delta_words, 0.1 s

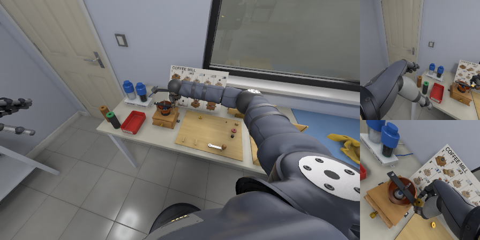R -44 511 581, -1 100 0, -7 0 100, 11, tips 14 29 124, 16 65 126, 7 45 70, -10 42 61, -22 41 56. L -470 271 251, 53 65 54, 50 28 -82, 96, tips 15 12 123, 21 -106 124, 4 -106 125, -13 -107 122, -28 -104 102. Base. Head -24 49. Camera 672, 0 75 66, 100 0 0

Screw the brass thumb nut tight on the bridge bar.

R right 0 tipaway 0 open 6t499496500i501504500r500500500l500500499 L right 0 B500500500
